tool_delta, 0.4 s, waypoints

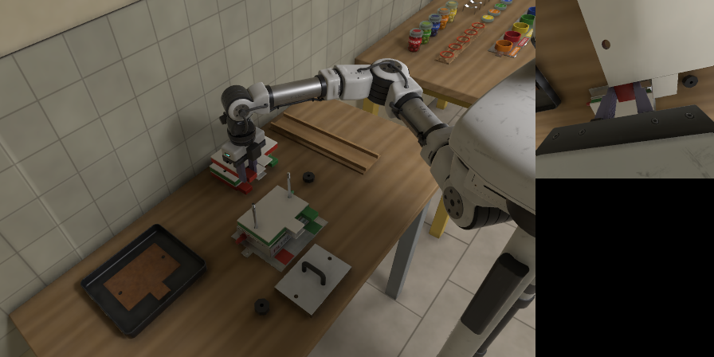R -106 734 767, 0 100 1, 66 0 75, 29. Base. Camera 856, -5 70 71, 100 7 0

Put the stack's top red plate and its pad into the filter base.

R373438441498502500471 B500500500
